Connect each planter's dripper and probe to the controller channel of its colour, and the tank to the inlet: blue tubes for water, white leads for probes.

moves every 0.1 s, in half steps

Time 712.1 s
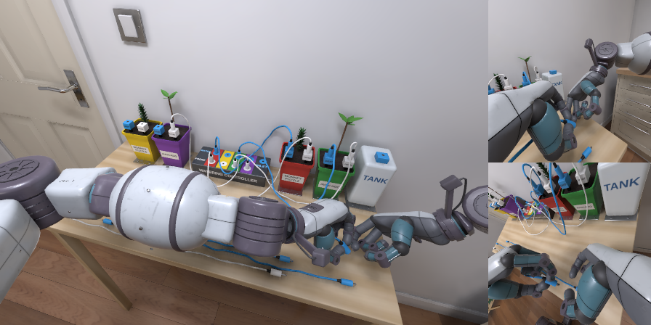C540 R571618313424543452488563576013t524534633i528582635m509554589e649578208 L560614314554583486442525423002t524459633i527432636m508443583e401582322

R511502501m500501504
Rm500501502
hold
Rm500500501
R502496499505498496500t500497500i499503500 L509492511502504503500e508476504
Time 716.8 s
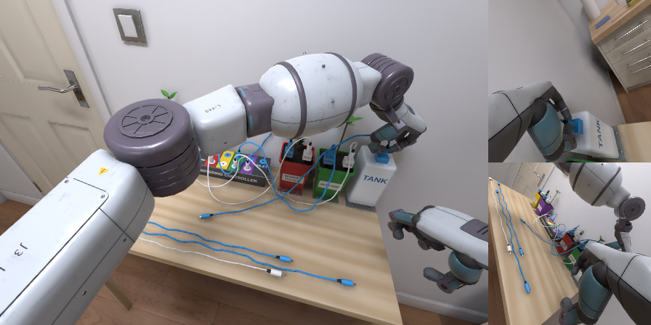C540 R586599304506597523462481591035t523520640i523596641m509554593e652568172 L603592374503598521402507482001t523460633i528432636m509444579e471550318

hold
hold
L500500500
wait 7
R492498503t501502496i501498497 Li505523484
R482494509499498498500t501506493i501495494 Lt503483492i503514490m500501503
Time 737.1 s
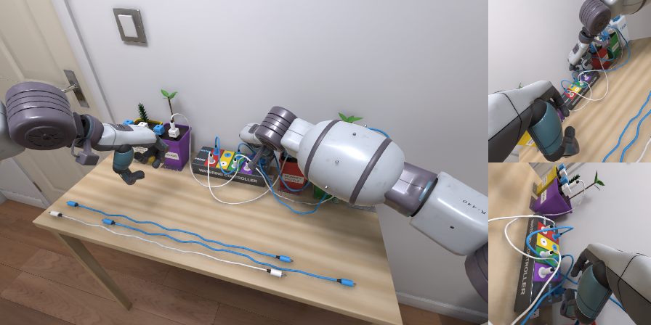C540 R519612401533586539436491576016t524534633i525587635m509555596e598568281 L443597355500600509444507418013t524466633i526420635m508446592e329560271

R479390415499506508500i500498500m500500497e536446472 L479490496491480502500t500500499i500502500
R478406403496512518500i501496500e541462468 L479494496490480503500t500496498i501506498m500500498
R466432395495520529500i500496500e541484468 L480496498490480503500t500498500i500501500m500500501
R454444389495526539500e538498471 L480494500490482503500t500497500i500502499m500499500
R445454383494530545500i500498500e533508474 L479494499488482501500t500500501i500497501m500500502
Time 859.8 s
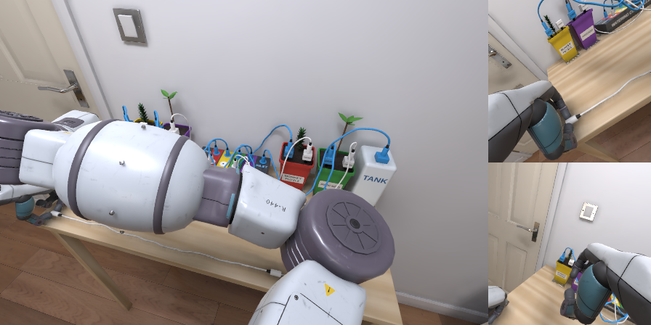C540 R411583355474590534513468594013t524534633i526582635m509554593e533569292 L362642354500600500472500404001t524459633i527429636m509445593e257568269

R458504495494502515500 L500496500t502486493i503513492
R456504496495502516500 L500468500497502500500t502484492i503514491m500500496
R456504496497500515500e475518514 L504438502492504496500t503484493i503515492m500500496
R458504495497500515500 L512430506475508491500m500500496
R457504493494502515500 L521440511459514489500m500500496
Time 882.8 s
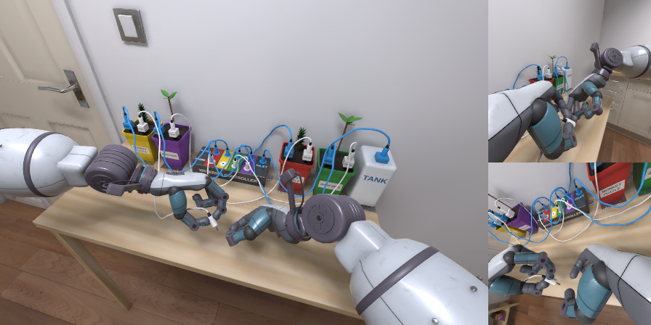C540 R496617324412543481515563576013t524535633i526582635m509555589e586577207 L487613329551577461420525446000t524457633i528430636m509444578e323571330

hold
hold
hold
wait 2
R500498500502500499500t500499500 L500500503
R508494504508494491500t500495500i499504500 L499496521505496506500e507478502
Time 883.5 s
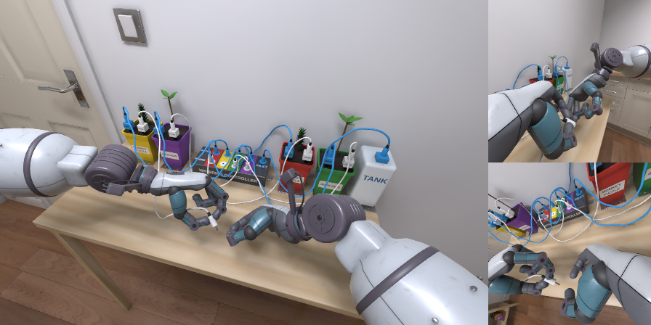C540 R497617324412544481515563576013t524535633i526582635m509554593e586577207 L486613330551577461420525446000t524457633i528430636m509444578e323571330

R517486509515486481500t500492501i499507500 L500492546511492514500e515460506
R527478515523480472500t500489501i498510501e500482510 L501484570517488522500t502487494i502513493e525446509
R532474518527476466500t499489506i498511506 L501486586521486527500t502485493i503515492e533446510
R535470519532474463500i498508506 L500480594522484528500t502483491i503517490e539438508
R534472517532472463500t498496505 L500484594523484530500t503480490i501519488e545440508
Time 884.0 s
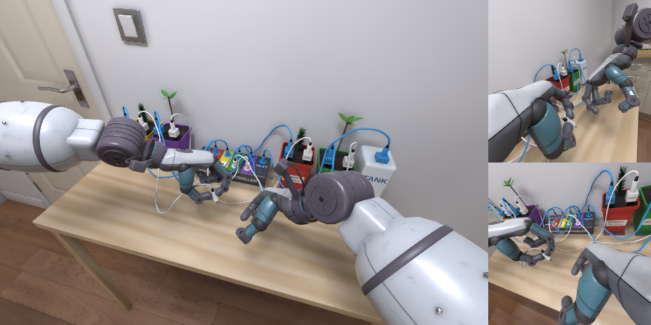C540 R505612328432570479513540591034t523521639i523596641m509554593e586574210 L486611350537590479422518440000t522457633i532431636m509444578e330560332

R534470517533474461500 L500482594523484530500t504478488i497519487e552440508
R532478515532474463500 L500490591523484530500t506476487i503524484e556448507
R534470517532474463500 L503482594525482529500t505475486e558440503
R532474515532472463500t501500500 L503484594525482529500e564448504
R533478513532472463500 L501488593523484530500e568454503
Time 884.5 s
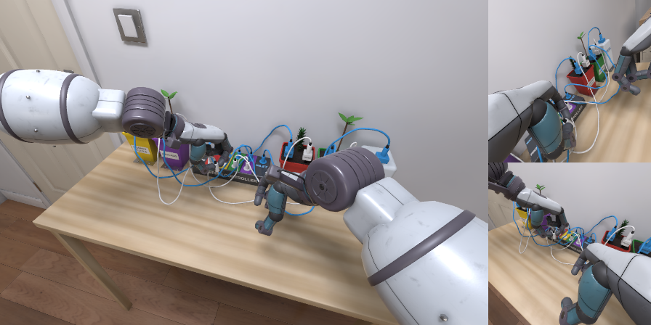C540 R514607332463592489498511599035t522520640i523597641m509554593e586571210 L485608375514599501427511432000t523457634i527430637m509444578e343546333

R534476514533474464500 L504488596523484530500e572460502
R534476514532474463500 L505498595523484530500e580466501
R533478513532474463500 L504516590522486526500e572484502
R533478513532474463500 L507542578516490518500e562506505
R531480511533474464500 L508562565510494510500e547530509
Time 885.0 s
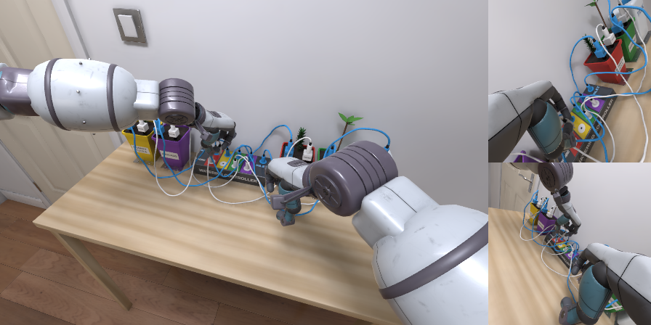C540 R525601336495599512474487596035t523520640i523597641m509554593e587569206 L485611397493598517433508426000t523457634i527430637m509444578e361540334

R525484509527478469500 L507568545e536538510
R519490505518484478500 L507556528e521534507
R511494504510492490500 L504530512
R504498502505498496500 L501512504t504478488i505522485
Lt503482491i504518489m500499498
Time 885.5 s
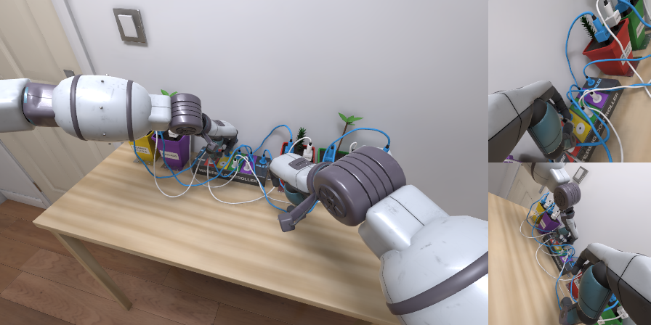C540 R528599338506597524463480591035t523520640i523597641m509554593e587569202 L486620403492598518434508426000t523457634i527430637m509444578e366547335

R499500498500500500500 Lt503486493i503515491
R500500500 Lt503487494i503513492m500500499
hold
L500504497499500493500
L499510496497500480500
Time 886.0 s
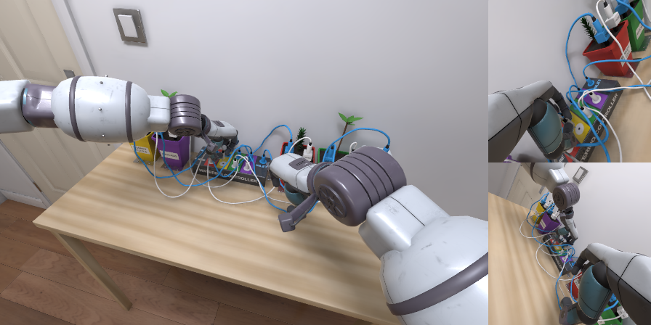C540 R529599338506597524463480591035t523520640i523597641m509554593e587569202 L487621402495598518434510426000t524457634i528430637m509444577e365547335

L499516496496500475500
L497518500t502486494i501514492m500500501
L502514499
L500514500t502487494i502513492
L500512500
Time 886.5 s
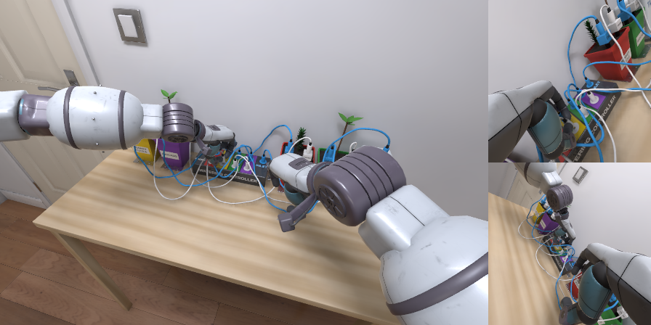C540 R528599338506597524463480591035t523520640i523597641m509554593e587569202 L487624402504599516435515426000t523458634i527430637m509444578e360552336

L500514503t503484493i503515491e503502500
L500514503t504482491i504518489e503502500
Lt504480490i504520488e500502500
L501510502t504477488i505522486
Lt504475486i505523484
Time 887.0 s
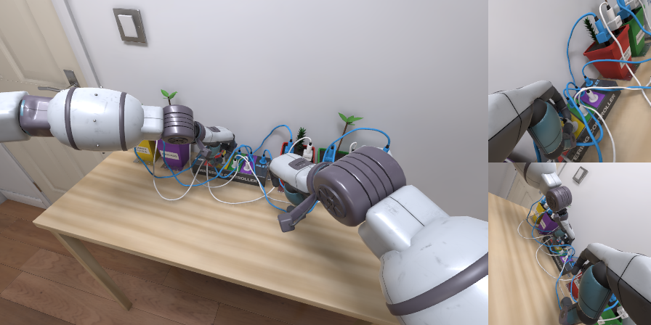C540 R528599338506597524463480591035t523520640i523597641m509554593e587569202 L487626402504599516435515426000t523457634i527430637m509444578e360553336

Li505524483
L501508502
L501514502t505474486
L501520502
L500526503
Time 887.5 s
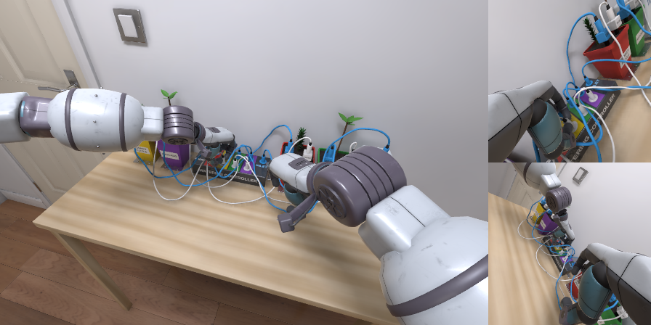C540 R528599338506597524463480591035t523520640i523597641m509554593e587569202 L487626402504598517435516426000t523457634i527430637m509444578e360553336

L500532503
L500536503
L500538503
hold
hold
L500516503
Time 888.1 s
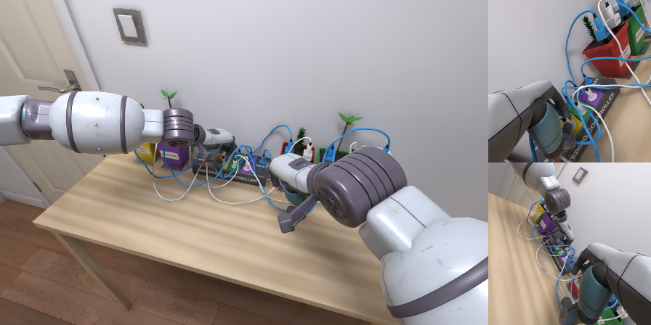C540 R528599338506597524463480591035t523520640i523597641m509554593e587569202 L487627402505598517435516426000t522457633i527429637m509444578e360555336

L501504502e502492499
L501498502
L500496500
L500496500
Lt505476487i505524484
Lt504480490i504520487m500500499
Lt504483491i504518489
Lt504480489i504520487
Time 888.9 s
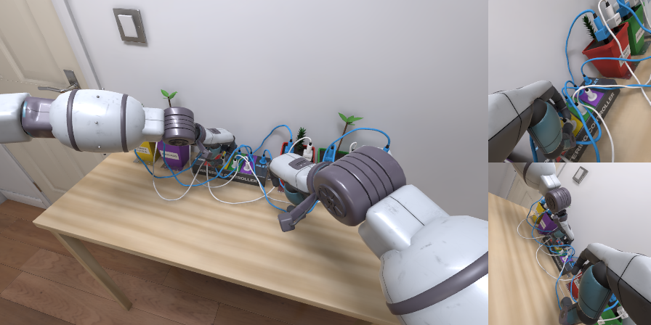C540 R528599338506597524463480591035t523520640i523597641m509554593e587569202 L487627402504599516435515426000t522457634i527430637m509443577e360553336

R498498497t501503494i501496494 Lt504483491i504517489m500501501
R494496495498502501500t501507493i502493493 Lt503493495i502505494m500501506
R489492493496502501500t501510494i502491495 Lt502505500i499492497m500503510
R485488491496504501500t500506500i500499500 Lt502510500i499487499m500501509
R484484489496504501500t500502499i500497499m500500499 Lt501512501i498486500m500500509
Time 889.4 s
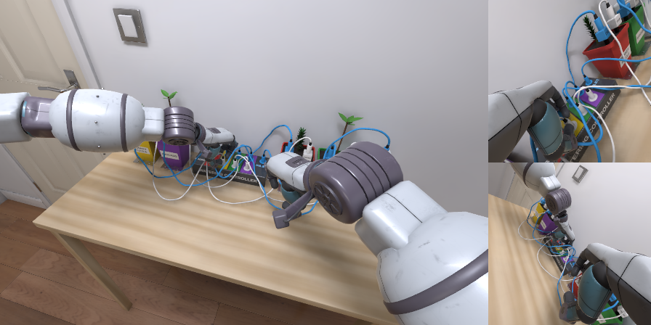C540 R526597337506598521465482592022t524529634i525589636m509554593e587568203 L487627402504599516435515426009t524463633i526421635m509446587e360553336

R483484488496504501500t500494501i500498500m499500500 Lt501510500m500499510
R484486489494504502500t501498499i501494499 L504486495t500507500i499498500m500499510
R484486489494504502500t500502499m500500501 L510458490i500501500m500499508
R484486489494504502500t500505499e501496504 L510424474t499500500m500499504e495456494
R483486488494504502500t500505500i500499500e499492508 L504404454t500497500m500500498e487442487
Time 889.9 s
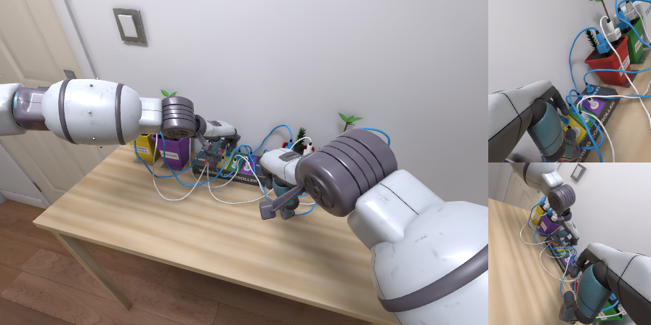C540 R522594334505598517469486594019t524529633i526584635m509554593e587567205 L488617398504599516435515426020t524471633i525416635m509445598e360549336

R482486486494504502500t500501500i500499500 L491398436t500496500m500501495e471434485
R482484486496504501500t501506498i501493498m500500497 L472404425e454440483
R484486489496504501500t500499500i500500501m500500499 L448420427497500500500e433444479
R484486489496504501500t500499500i500501500 L418438434496500501500m500500499
R481486489494504502500t499500501i499504501m500500502 L397460446492500503500
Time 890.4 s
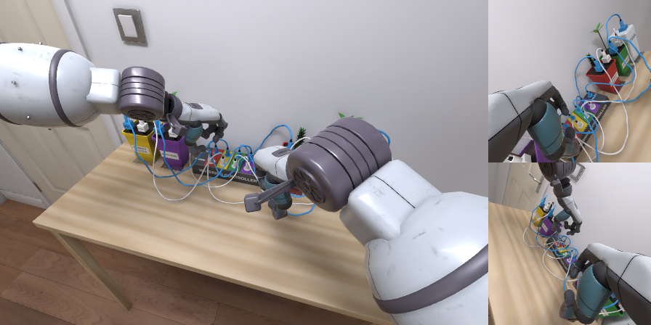C540 R518590330504599513472489595017t524531633i526582635m509554592e586565207 L476596381504599516435515425016t524467634i525416635m509446593e346535331

R481484489494504502500m500500501 L385472453491500502500e390484469
R483486491494504502500 L382480455491500502500e385488463
R484486489494504502500 L380482457491500502500e387496459
R484486489494504502500 L380482457491500505500e388498453
R484484489496504501500 L380480457491500505500e391500448
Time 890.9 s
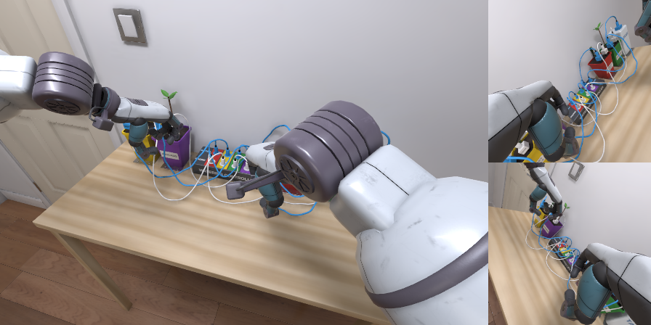C540 R514586327502600508476493597015t524533633i526584635m509554593e586563209 L447590370503599511435510425016t524467633i525416635m509446593e317532321

R484486489496504501500 L380480457491498505500e390506444
R483486488494504502500 L380482457490498503500e392524442
R484486489494504502500 L380480457e396542441
R484486489494504502500 L378480458492500503500
R484486489496504501500 L378482458491500505500
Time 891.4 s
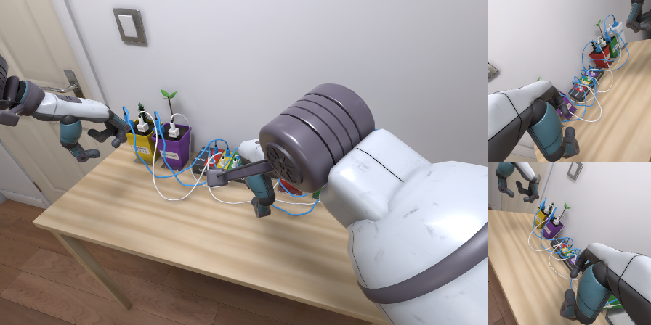C540 R509583324501600503480497598015t524533633i526584635m509554593e585561212 L416585358501600505436505424016t524467633i525416635m509446593e290539306

R483486488496504501500 L380480457490500503500e409550429
R486488488496504501500 L394482461e422546432
R488490494496504501500 L414488471494500502500
R493494498496502501500 L445492482
R499498498 L475498491495500504500
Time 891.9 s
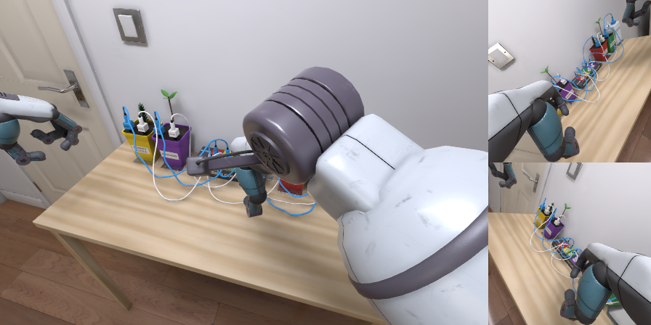C540 R506580322500600500482500598015t524533633i526584635m509554593e585560215 L395581350501600501436502423016t524467633i525416635m509446593e272548290

L496500498497500502500
hold
hold
hold
hold
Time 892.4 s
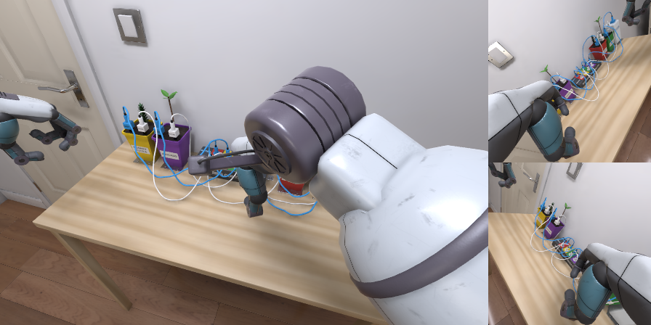C540 R506580322500600500482500598015t524533633i526584635m509554593e585560215 L395581350500600500436500423016t524467633i525416635m509446593e272548290

hold
hold
hold
hold
hold
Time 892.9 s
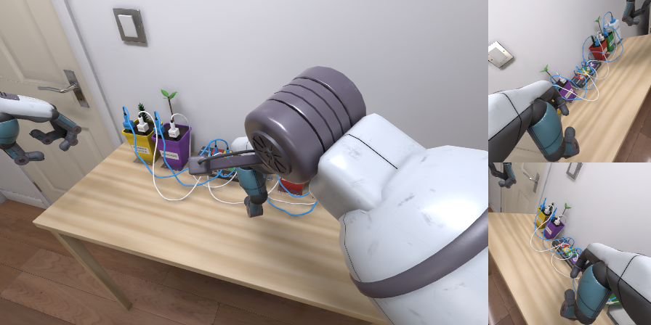C540 R506580322500600500482500598015t524533633i526584635m509554593e585560215 L395581350500600500436500423016t524467633i525416635m509446593e272548290

hold
hold
hold
hold
hold
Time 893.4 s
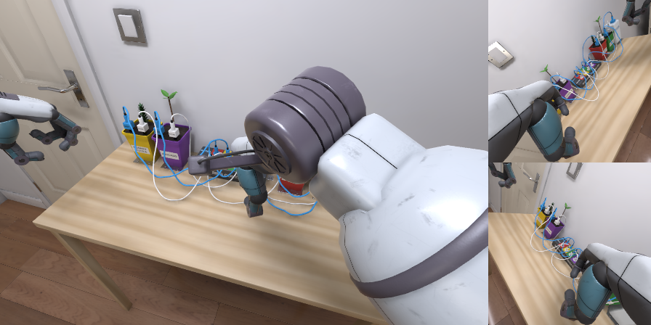C540 R506580322500600500482500598015t524533633i526584635m509554593e585560215 L395581350500600500436500423016t524467633i525416635m509446593e272548290

done
